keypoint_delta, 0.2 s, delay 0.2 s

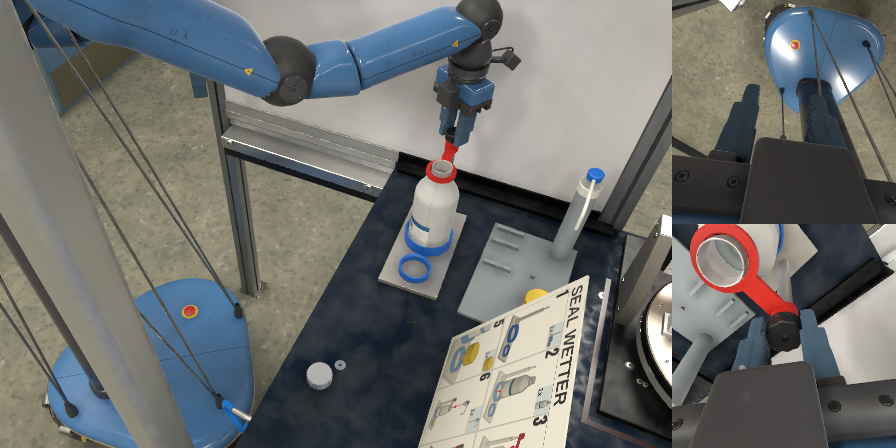R 227 683 846, 0 100 -1, -56 1 83, 29. L -279 742 1069, 0 100 0, 20 0 -98, 42. Base. Camera 915, 1 74 67, 100 -2 0

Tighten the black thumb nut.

R500500501506500491493500509 L500500500 B500500500
